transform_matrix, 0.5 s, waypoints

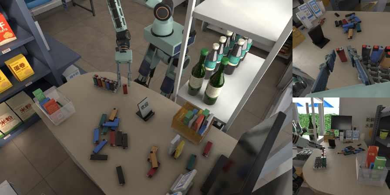R 454 128 74, 56 67 -49, 77 -64 -1, 40. Base. Camera 874 769 866, -43 -47 -77, -74 67 0
matrix: 0.319 0.766 0.558 0.454 0.371 -0.643 0.670 0.128 0.872 -0.006 -0.489 0.074; gripper: 0.040
base: 0.000 0.000 0.000

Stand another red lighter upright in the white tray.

matrix: 0.552 0.765 0.332 0.459 0.653 -0.644 0.399 0.137 0.519 -0.004 -0.855 0.094
